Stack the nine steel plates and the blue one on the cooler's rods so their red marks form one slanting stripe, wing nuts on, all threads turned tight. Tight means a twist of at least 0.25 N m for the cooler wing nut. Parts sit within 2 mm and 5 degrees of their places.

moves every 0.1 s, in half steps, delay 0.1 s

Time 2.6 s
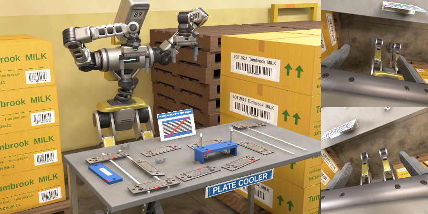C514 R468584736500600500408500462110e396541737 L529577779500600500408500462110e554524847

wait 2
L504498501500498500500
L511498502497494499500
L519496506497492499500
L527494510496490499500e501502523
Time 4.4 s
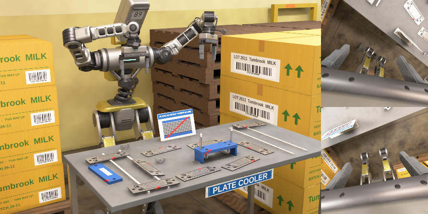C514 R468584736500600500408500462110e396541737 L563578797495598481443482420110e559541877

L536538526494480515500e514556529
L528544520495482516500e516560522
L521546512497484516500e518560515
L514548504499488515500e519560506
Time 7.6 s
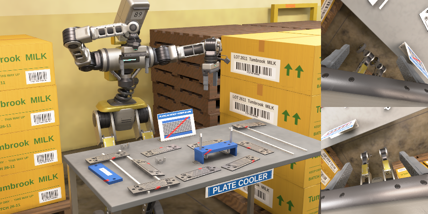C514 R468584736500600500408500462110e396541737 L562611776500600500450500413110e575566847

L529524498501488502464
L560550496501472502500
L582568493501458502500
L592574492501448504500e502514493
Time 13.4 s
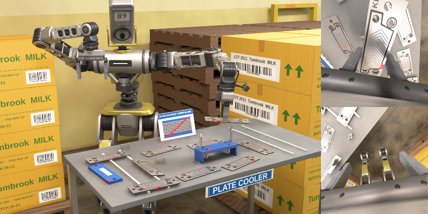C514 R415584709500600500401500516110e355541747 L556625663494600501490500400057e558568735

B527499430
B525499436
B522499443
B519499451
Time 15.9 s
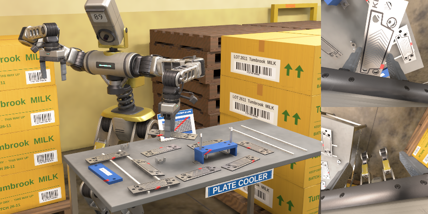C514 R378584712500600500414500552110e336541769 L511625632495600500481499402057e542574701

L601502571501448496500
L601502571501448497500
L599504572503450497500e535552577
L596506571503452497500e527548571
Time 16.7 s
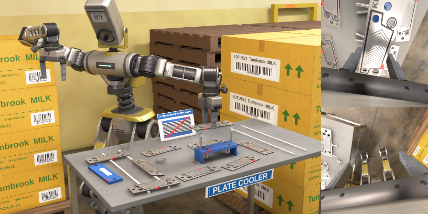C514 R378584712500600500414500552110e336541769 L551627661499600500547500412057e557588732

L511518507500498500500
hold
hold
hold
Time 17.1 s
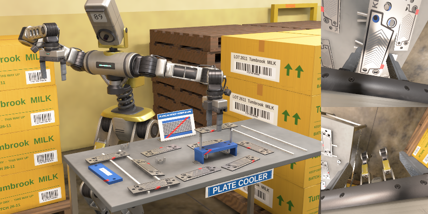C514 R378584712500600500414500552110e336541769 L553631662500600500549500413057e557588733

L500504500
L500508500
L500512500
L500514500
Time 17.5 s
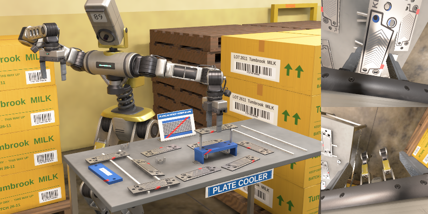C514 R378584712500600500414500552110e336541769 L553632662500600500549500413057e557588734

L500516500
L500514500
L500510500
L500506500
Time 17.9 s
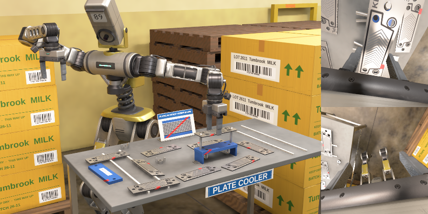C514 R378584712500600500414500552110e336541769 L553635662500600500549500413057e557588734

hold
hold
L500500500
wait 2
L500502500
L500504500
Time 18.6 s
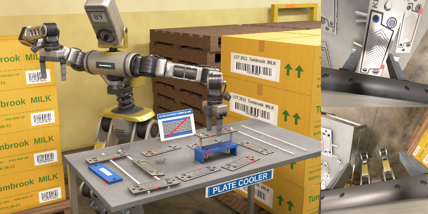C514 R378584712500600500414500552110e336541769 L553636662500600500549500413057e557588734

L501508502
L501518502
L500534500499500498500
L500548500
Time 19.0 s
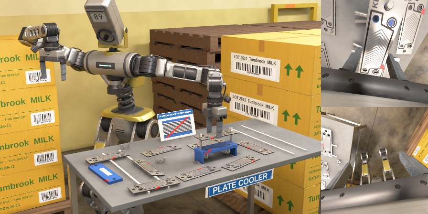C514 R378584712500600500414500552110e336541769 L553640663500600500549500413057e557588735

L500550500
L500544500
L499528498e499506496
L500512500500500500517e499510503
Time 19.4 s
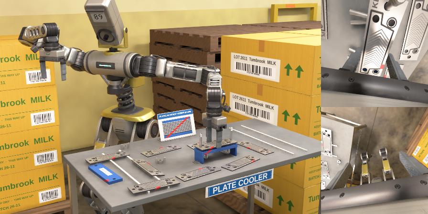C514 R378584712500600500414500552110e336541769 L553650663500600500549500413057e557589734

L500504500e499502498
hold
hold
hold
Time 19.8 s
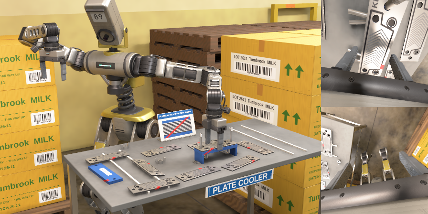C514 R378584712500600500414500552110e336541769 L553650662500600500549500413074e557589734

hold
L500470500
L499438498
L499424485500498500500
L501426466
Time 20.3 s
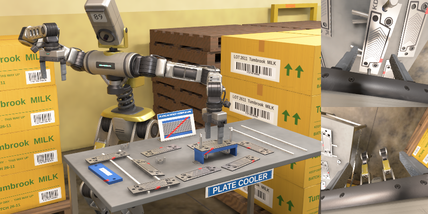C514 R378584712500600500414500552110e336541769 L553639661500600500549500413074e557587733

L501462436500496500500
L497502412500496500500
L492524403500496500500
L486530403500496500500
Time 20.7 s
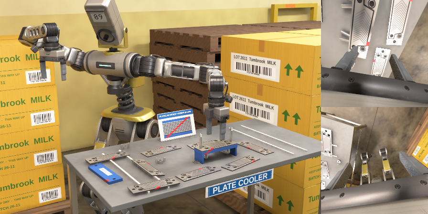C514 R378584712500600500414500552110e336541769 L552636644500600500552500414074e552581716

L477536409500496500500
L466540414497496499500
L448546429497496499500
L436548448
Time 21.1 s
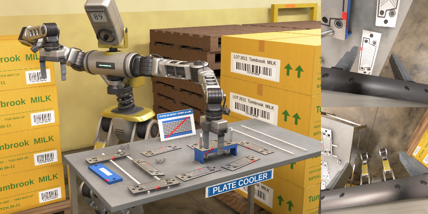C514 R378584712500600500414500552110e336541769 L545645626500600500554501416074e538577696

L435546470499498498500e462502464
L441540489e481502481
L459534497498498501500e491504492
L477530500e494506496
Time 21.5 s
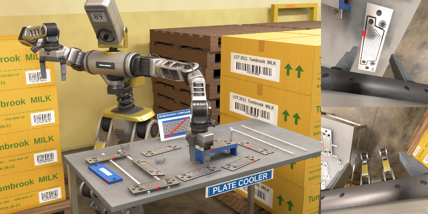C514 R378584712500600500414500552110e336541769 L532654622500600500555500417074e532578691

L492518501
hold
hold
hold
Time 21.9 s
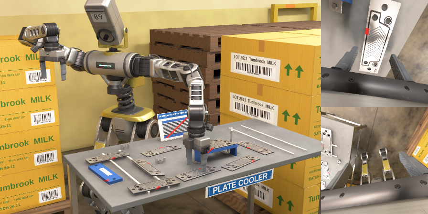C514 R378584712500600500414500552110e336541769 L531656622500600500556500417074e532579690

hold
L501516502
L501530504
L501530502
L498522501
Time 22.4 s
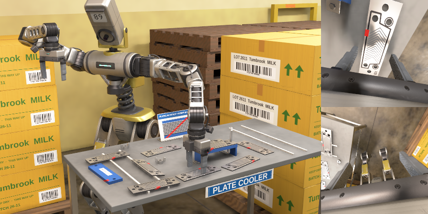C514 R378584712500600500414500552110e336541769 L531661622500600500556500417074e531580690

L498514501
L500508500
hold
hold
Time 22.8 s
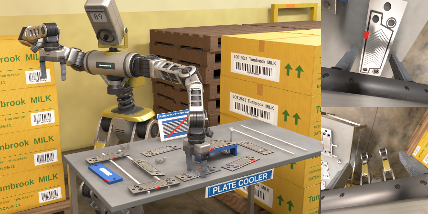C514 R378584712500600500414500552110e336541769 L531663622500600500556500417074e530581689

L500500500500500500465
hold
hold
hold
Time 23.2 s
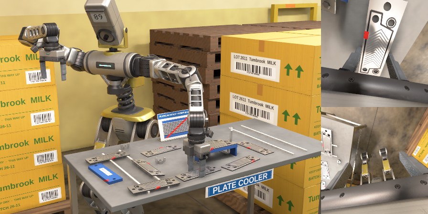C514 R378584712500600500414500552110e336541769 L531663622500600500556500417057e530581689

hold
L500494500
L500484500
L500470500
L500458500
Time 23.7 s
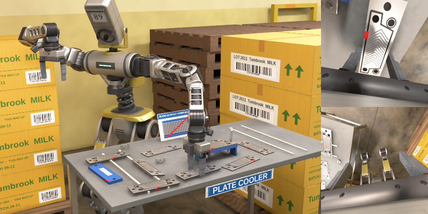C514 R378584712500600500414500552110e336541769 L531660622500600500556500417057e531580690

L500456500
L500462500
L500478500
hold
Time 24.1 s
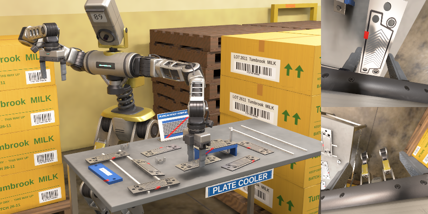C514 R378584712500600500414500552110e336541769 L531652622500600500556500417057e533578692

hold
L500500500
L500494500
L500462500
L501430502500504500500
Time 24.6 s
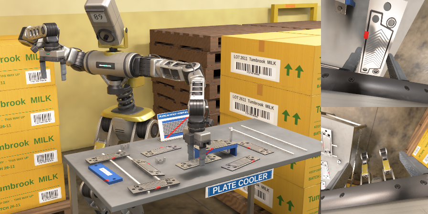C514 R378584711500600500414500552110e336541769 L531649622500600500556500417057e534577693

L503422508500524500500
L506430513502546499500
L509446514502562499500
L512460517500570500500
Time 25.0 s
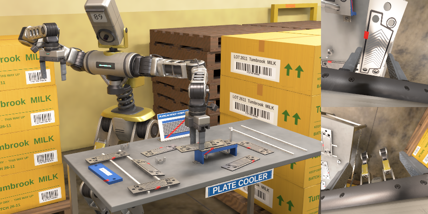C514 R378584712500600500414500552110e336541769 L533633625500600500527500404057e538574696

L513470521500572500500
L514478523500572500500
L515482525502572499500
L518486528502572499500
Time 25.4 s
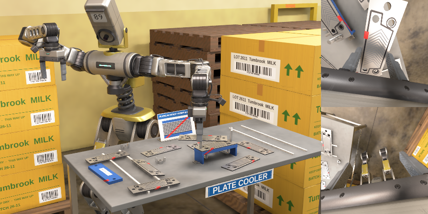C514 R378584712500600500414500552110e336541769 L536628630500600500473500404057e543575701

L519490531500572500500
L519492531501572502500
L521494531500572500500
L522496533500572500500
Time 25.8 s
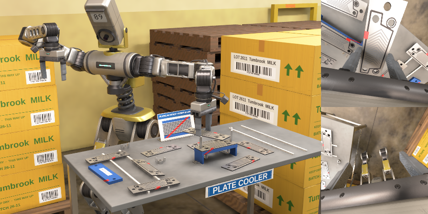C514 R378584712500600500414500552110e336541769 L540626636500600499426500432057e548578708

Re500500500 L522496535500572500500e519524531
L521498537502572499500
L521500535502572499500
L523500536502572499500
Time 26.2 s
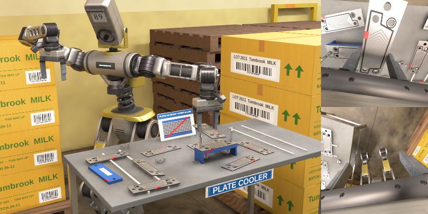C514 R378584712500600500414500552110e336541769 L545626644500600500402500481057e552583715

L523498536500572500500
L523500536500572500500
L524502538500572500500e511522532
L524502538500572500500e510524535
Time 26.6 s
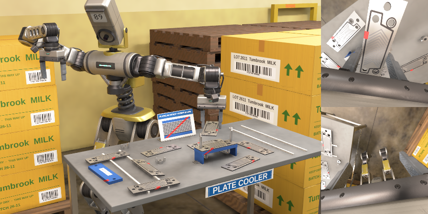C514 R378584712500600500414500552110e336541769 L550626653500600500406500535057e554587723

L526502540500572500500e511512538
L526504540500570500500e514492542
L524504538500564500500e514484540
L522506535502554499500e509494533
